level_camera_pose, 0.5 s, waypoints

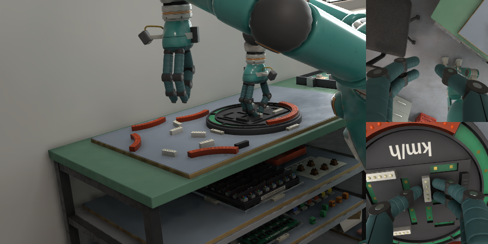R 189 408 1486, -4 100 -4, -80 -5 -60, 16, tips 0 -17 145, 12 16 146, -12 17 146. L -21 224 1002, -2 100 -5, 34 5 94, 24, tips 0 21 145, 12 -20 146, -12 -20 146. Base. Camera 463, -2 27 96, 100 9 0
R547602622496600496420495440016t500500500i500500500m500500500 L495556501498600495534505594024t500500500i500500500m500500500 B500500500

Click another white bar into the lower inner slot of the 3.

R550598624506600505423508437019t500498501i500501500 L495556501498600495534505594023
